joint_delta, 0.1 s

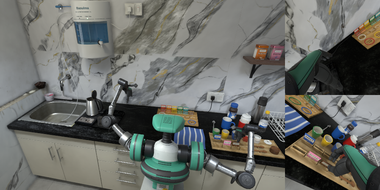R joints 144 117 -77 112 95 -97 -4, 353 -535 103, 0 0 -100, 100 -1 0, 15, tips 15 32 124, 24 62 126, 7 62 125, -10 40 66, -22 39 60. L joints 143 61 -60 85 85 -115 22, 491 365 308, 0 0 -100, -100 0 0, 96, tips 15 12 123, 21 -106 124, 4 -106 125, -13 -107 122, -28 -104 102. Torso joints 88. Base. Camera -796 -23 1010, 88 18 -45, 20 -98 -1

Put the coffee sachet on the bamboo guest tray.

R494523483520495524500499t500501500m500500500r500500500l500500500 B500500500
